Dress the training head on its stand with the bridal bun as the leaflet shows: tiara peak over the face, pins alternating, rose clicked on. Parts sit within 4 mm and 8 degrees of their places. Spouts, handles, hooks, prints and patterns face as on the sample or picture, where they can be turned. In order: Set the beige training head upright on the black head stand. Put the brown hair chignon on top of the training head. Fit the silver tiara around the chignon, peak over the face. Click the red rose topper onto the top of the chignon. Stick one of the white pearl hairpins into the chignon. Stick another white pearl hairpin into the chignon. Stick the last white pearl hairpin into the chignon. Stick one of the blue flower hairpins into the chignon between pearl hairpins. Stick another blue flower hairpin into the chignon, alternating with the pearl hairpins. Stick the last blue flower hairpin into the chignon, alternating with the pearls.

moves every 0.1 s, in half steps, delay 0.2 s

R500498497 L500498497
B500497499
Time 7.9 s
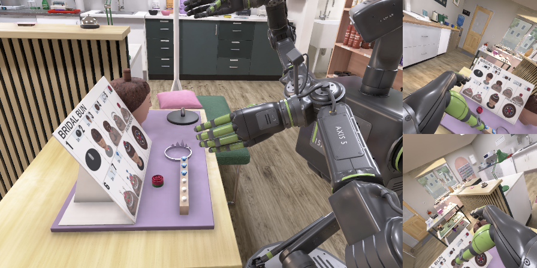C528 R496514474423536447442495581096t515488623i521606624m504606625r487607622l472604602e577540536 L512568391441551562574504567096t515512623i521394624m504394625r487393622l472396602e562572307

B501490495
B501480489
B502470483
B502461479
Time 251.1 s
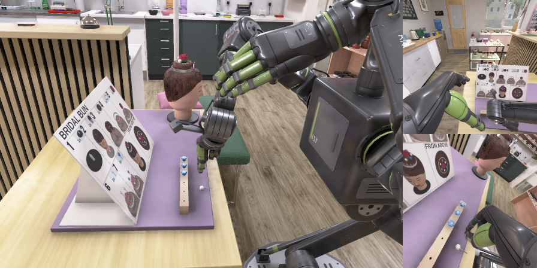C528 R503618421492600495491505600000t515542622i517554624m506544566r490541558l478541553e529531459 L521536373467580550590511542096t515512623i521394624m504394625r487393622l472396602e561545298

Rt500503500i500496500
Rt500504499i500495498
Rt501508497i502490497m500500498r500500498l500500498
R500496503499500498500t501506498i501494498m500500499
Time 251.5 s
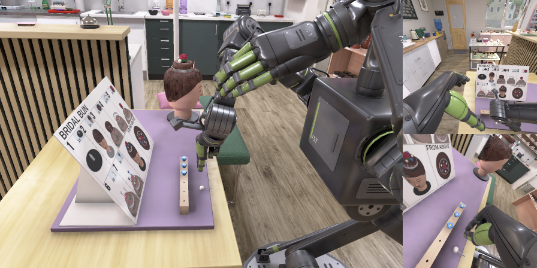C528 R503618421493600494490505599000t515541625i516554626m506544574r490540566l478539560e529530460 L521536372467580550590510542096t515512623i521394624m504394625r487393622l472396602e562545297

R497492503496502495500t501498499i500502499r500500499l501500499
R495488504494502492500t500490500i498509499m500500501r500500501l501500501
R494484505491502492500t500489500i499510500
R498492491495506494500m500500501
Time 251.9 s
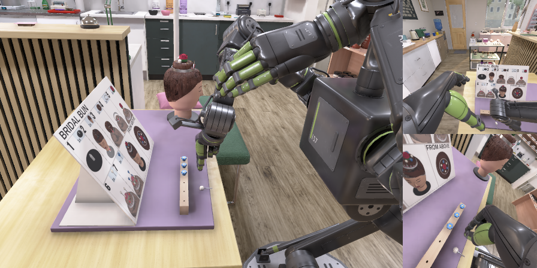C528 R502617422494600493491506599000t515541624i517553626m506544573r490540564l478539558e529530461 L521536373467580550590511542096t515512623i521394624m504394625r487393622l472396602e561545298

R504504471502510496500e490522469
R510516453509512495500e480546450
R512524449513514497500e476564442 L502498499
R510524456512512498500e482560450
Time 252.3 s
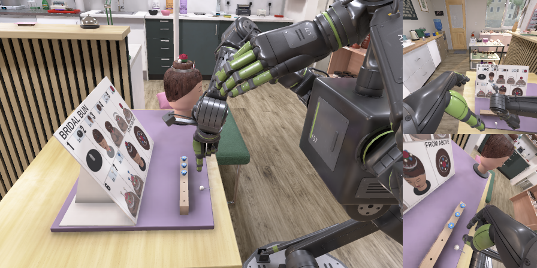C528 R502616419499600490495510599007t515531624i516562625m506544574r490540566l479539559e528532461 L521536373467580550590511542096t515512623i521394624m504394625r487393622l472396602e561545298

R507516471507508499500e489544465
R505506488504504499500
hold
hold
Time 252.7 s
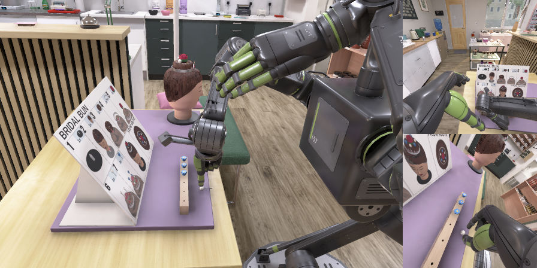C528 R504621410500600499504501600007t515530624i516562625m506544574r490540566l479539559e524544450 L521536372467580550590510542096t515512623i521394624m504394625r487393622l472396602e562545298

hold
hold
hold
R500498503
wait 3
R501500504500502500500
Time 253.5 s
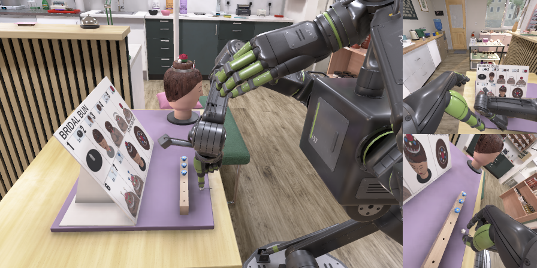C528 R504621409501600500504500600007t515530624i516562625m506544574r490540566l479539559e524545450 L521536373467580550590511542096t515512623i521394624m504394625r487393622l472396602e562545298

R502504506500506500500
R501506507500508500500e505492493
R501506507498506501500e510482490
R502506506498504501500e508486491
R504508505500504500500e505496493
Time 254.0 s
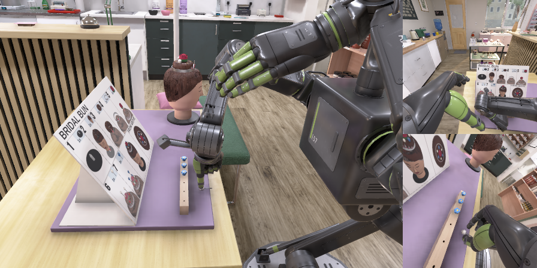C528 R503622410501600500509500600007t515530624i516562625m506544574r490540566l479539559e524545449 L521536373467580550590511542096t515512623i521394624m504394625r487393622l472396602e562545298

R501506504e502500493
R501508504e501502494
R503508503e501502494
R503508500
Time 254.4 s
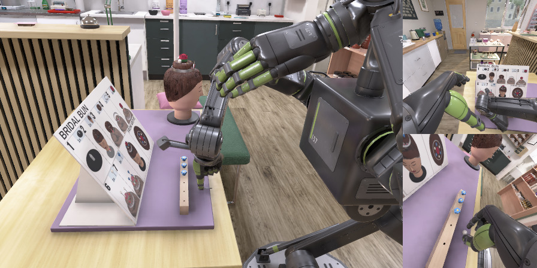C528 R504624411501600500511500599007t515530624i516562625m506544574r490540566l479539559e525543448 L521536373467580550590510542096t515512623i521394624m504394625r487393622l472396602e562545298

R501508502
R501508502
R501508502
R501506502
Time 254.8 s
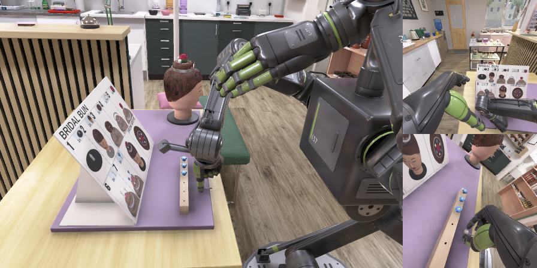C528 R504627411501600500511500599007t515530624i516562625m506544574r490540566l479539559e525544447 L521536373467580550590511542096t515512623i521394624m504394625r487393622l472396602e561545298

R501506502
R501506502e502498493 L503498503
R501498502e500500500
Ri499501500e500502500
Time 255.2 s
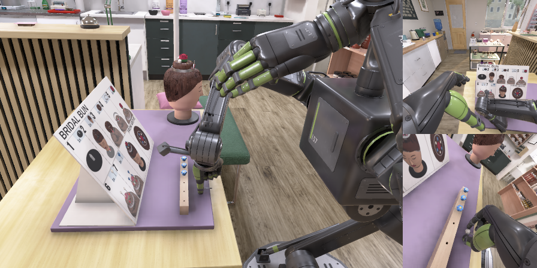C528 R504628411501600500511500599007t515530624i516562625m506544574r490540566l479539559e525545447 L521536373467580550590511542096t515512623i521394624m504394625r487393622l472396602e561545298

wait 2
Ri500501500
hold
Rt500501500i500499500
R503498503504500499500t500504500i500496500
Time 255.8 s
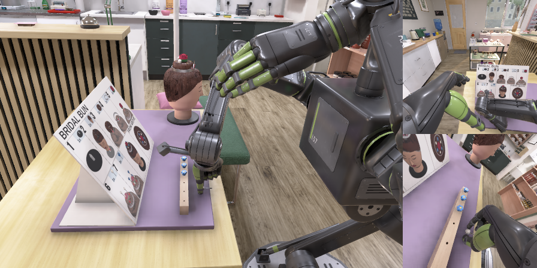C528 R504628411501600500511500599008t515530624i515562625m506544574r490540566l479539559e525545447 L521536373467580550590511542096t515512623i521394624m504394625r487393622l472396602e561545298

R504500502510500500500
R503500500510502500500t500504500i501496500
R503500500507502499500t500504500i501496500
Ri500496500e496512495
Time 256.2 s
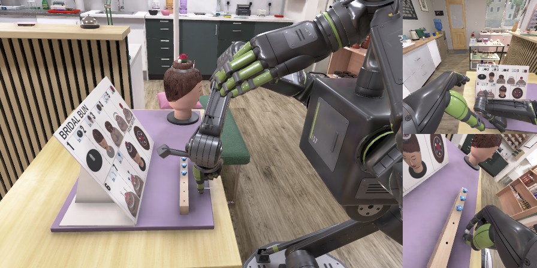C528 R504628411501600504511496599003t516533624i516559625m506544574r490540566l479539559e525545445 L521536373467580550590511542096t515512623i521394624m504394625r487393622l472396602e561545298

Rt500503499i500497499
Rt500507497i501493497m500500498r500501498l500500498
Rt501511496i502490496m500500497r500500497
R503502503l500500497
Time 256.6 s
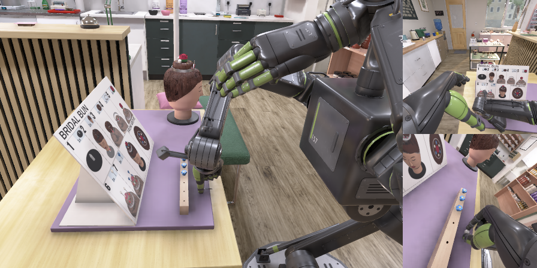C528 R504628411501600506512494599002t516533625i516558626m506544574r490540566l479539559e525547444 L521536373467580550590511542096t515512623i521394624m504394625r487393622l472396602e561545298

Rt500512496m500500497r500500497
Rt500511497m500500497r500500497l501500498
Rm500500497r500500497l501501498
Rm500500497r500500497l501501498
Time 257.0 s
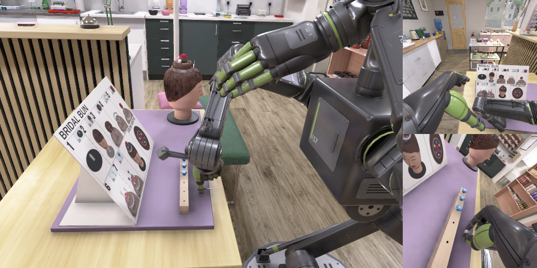C528 R504628411501600506511494599001t516534624i516556625m507544571r490540562l479539556e525547444 L521536373467580550590511542096t515512623i521394624m504394625r487393622l472396602e561545298

hold
Rt501511497m500500497r500501497l500500498
hold
R503500503m500500497l500500498
R501498504
Rm500501498r499501499l500501499
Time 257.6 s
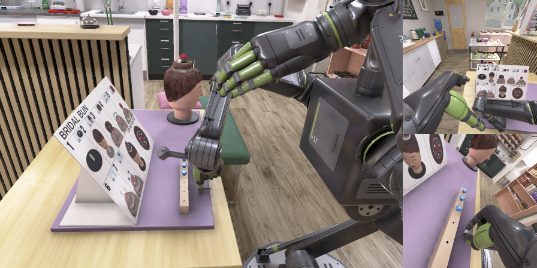C528 R504628411501600506512494599001t516534624i516556625m507544566r491541558l479540553e525547444 L521536373467580550590511542096t515512623i521394624m504394625r487393622l472396602e561545298

R503494503
R501492502
R501492502m500500499r500501499l500501499
hold
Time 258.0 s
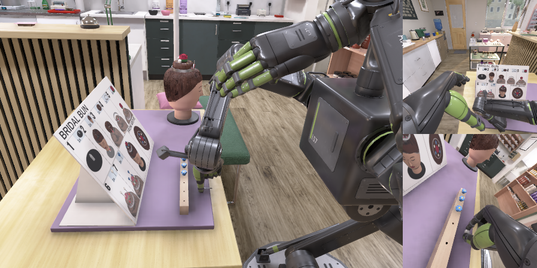C528 R504628411502600506511494599001t516535624i516557625m507545564r490541557l479541552e525547444 L521536373467580550590511542096t515512623i521394624m504394625r487393622l472396602e561545298

hold
R502496506500498500500
R501494514500494500500e494500515
R503492529500490500500e490500532
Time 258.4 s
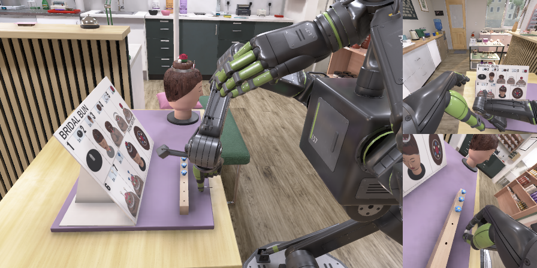C528 R504627411502600506511494599001t516535624i516557625m507545563r490542556l478542551e525546444 L521536373467580550590511542096t515512623i521394624m504394625r487393622l472396602e561545298

R503492542500488500500e485502548
R501490556500482500500e483502565
R499490568500478500500e487496575
R497492575501476502500
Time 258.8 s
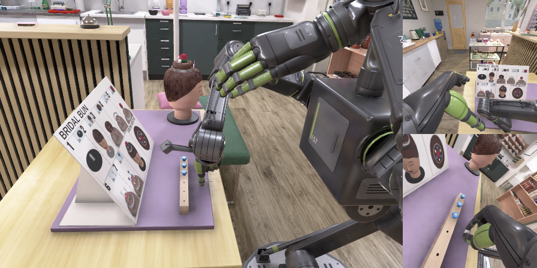C528 R504626418501600506503493600001t516535624i516557625m507545563r490542556l478542551e523546451 L521536373467580550590510542096t515512623i521394624m504394625r487393622l472396602e561545298

R495494576501474502500
R494496578502472499500
R492496576500472500500
R487498575500472500500
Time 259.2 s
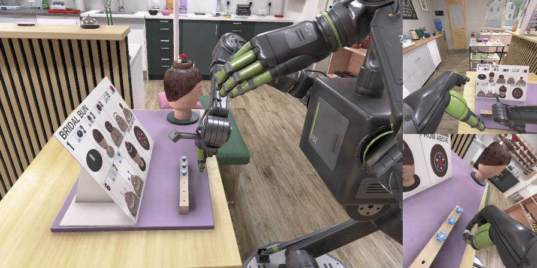C528 R503624434499600507484493598001t516535624i516557625m507545563r490542556l478542551e522543467 L521536373467580550590511542096t515512623i521394624m504394625r487393622l472396602e562545298

R483500571500470500500
R481500565501468502500
R480502560503470500500
R476504553502470499500e519506564
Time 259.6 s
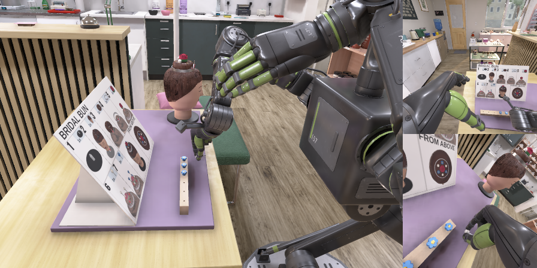C528 R500625449498600506462494592001t516535624i516557625m507545563r490542556l478542551e525540484 L521536373467580550590511542096t515512623i521394624m504394625r487393622l472396602e562545297

R474506547500470500500e517518569
R472506541501470502500e516526564
R471506534501470502500e516524554
R473506524500476500500e514524545
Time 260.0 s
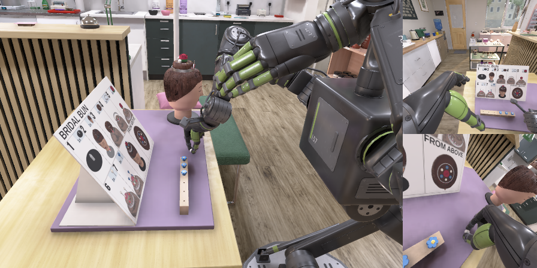C528 R494626460497600506442493581001t516535624i516557625m507545563r490542556l478542551e529542499 L521536373467580550590511542096t515512623i521394624m504394625r487393622l472396602e562545297

R478504518500480500500e510526538
R483502511500486503500e507520525
R489502506500492503500
R497500503500496500500
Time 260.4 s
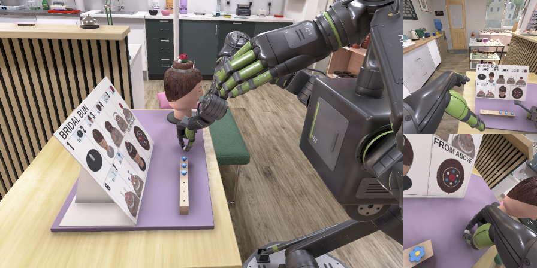C528 R488627465496600506429493570001t516535624i516557625m507545563r490542556l478542551e532547509 L521536373467580550590511542096t515512623i521394624m504394625r487393622l472396602e562545297

R501498502
hold
hold
hold
hold
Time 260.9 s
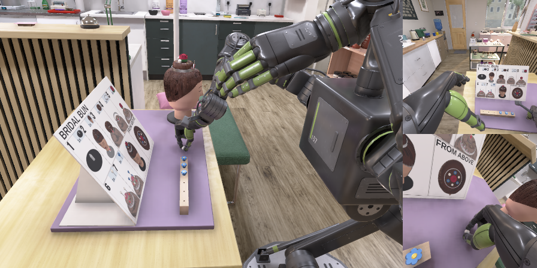C528 R487628466495600505427493568001t516535624i516557625m507545563r490542556l478542551e532548511 L521536373467580550590511542096t515512623i521394624m504394625r487393622l472396602e562545297

R502498499
Rt502511497r500501500
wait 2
R503500500t501505498i501496498
Rt499500500i500499500r500499500
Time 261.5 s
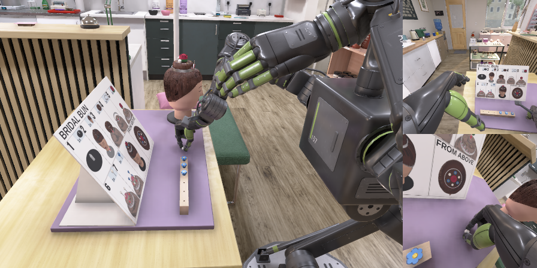C528 R487628465495600505427493568001t516535624i516557625m507545563r490543556l478542551e532548510 L521536373467580550590511542096t515512623i521394624m504394625r487393622l472396602e562545297

Rt500497500i500502500
Rt499496500i499503500
Rt500497500
hold
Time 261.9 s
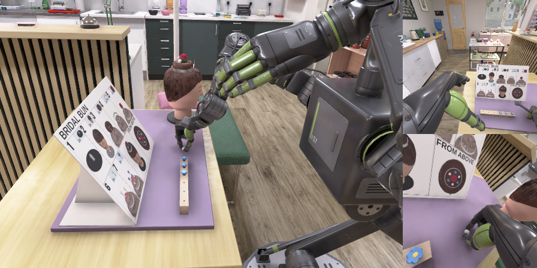C528 R488628465495600505427493568004t516533624i516559625m507545563r490542556l478542551e532548510 L521536373467580550590511542096t515512623i521394624m504394625r487393622l472396602e562545297

Ri500501500
hold
hold
R500496500503502497500
R499496498506502492500
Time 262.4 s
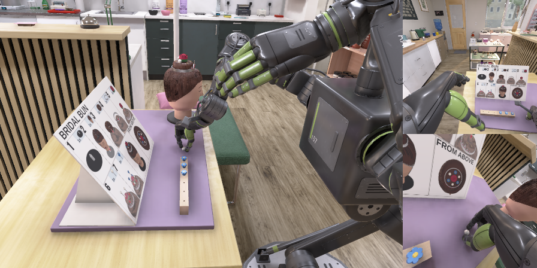C528 R488628465495600505427493568007t516531624i516561625m507545563r490542556l478542551e532548510 L521536373467580550590511542096t515512623i521394624m504394625r487393622l472396602e562545297

R497494497514502486500i500501500m500499503r500499502l500499502
R499492496520502481500m500500504r500499503l500499503
R498492494522502477500t499500500i499502500m500497506r500499507l501498506
R498496494524502475500m500499507l500499504
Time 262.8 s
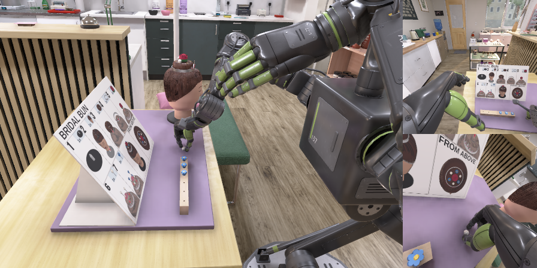C528 R487627465501599511427494568007t516531624i516561625m507545563r490542556l478542551e530548507 L521536373467580550590511542096t515512623i521394624m504394625r487393622l472396602e562545297

R496498495524504475500m500500504
R497498497524504475500m499501504r500499503l500500502
R497498497524502478500r500500502
R499500496524502478500r500500502
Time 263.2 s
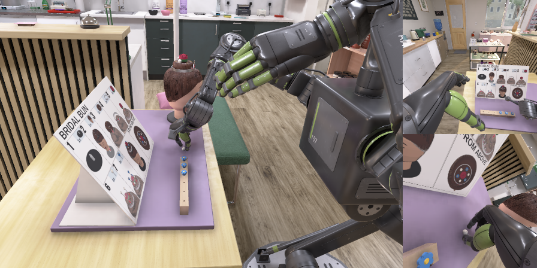C528 R487626465519594528427495569007t515531624i515563625m507543571r490541563l478540556e525547496 L521536373467580550590511542096t515512623i521394624m504394625r487393622l472396602e562545298

R499502496522502477500m500500502r500500502l501499502
R497500497521502478500l500500501
R499500498516502485500l500500501e490508459
R502500499510502490500l500500501
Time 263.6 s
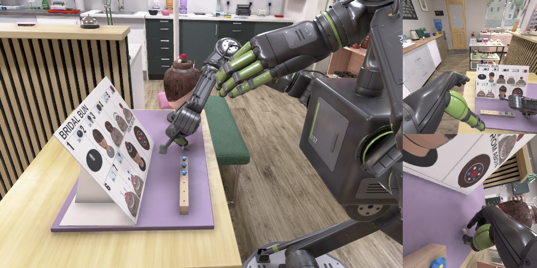C528 R487626464536583543428495569007t515531624i515563625m506543573r491540565l479540558e521550485 L521536373467580550590511542096t515512623i521394624m504394625r487393622l472396602e562545298

R501498502505500496500
R501498502502500499500
R501498502
hold
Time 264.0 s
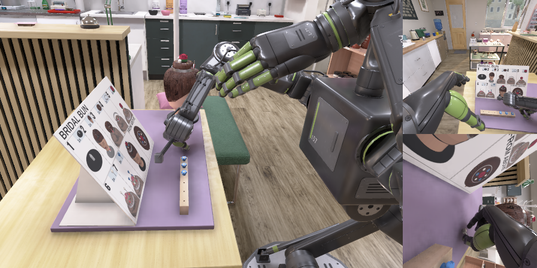C528 R487626464543575549428496569007t515531624i515563625m506543574r491540566l479539560e519552479 L521536373467580550590511542096t515512623i521394624m504394625r487393622l472396602e562545297

hold
hold
R503498503
R501498504
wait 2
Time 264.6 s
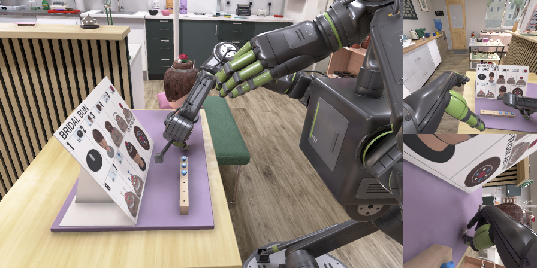C528 R487626464544575549428496569007t515531624i515563625m506543574r491540566l479539560e519552479 L521536373467580550590511542096t515512623i521394624m504394625r487393622l472396602e562545297

hold
R501500502
R503504500500498500500
R503506500499496498500
R501506502
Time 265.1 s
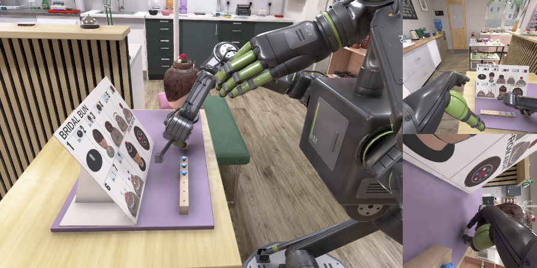C528 R487627464543575549428496569007t515531624i515563625m506543574r491540566l479539560e519552479 L521536373467580550590511542096t515512623i521394624m504394625r487393622l472396602e562545297

R501506502
R501506502
R501506502
R501498502
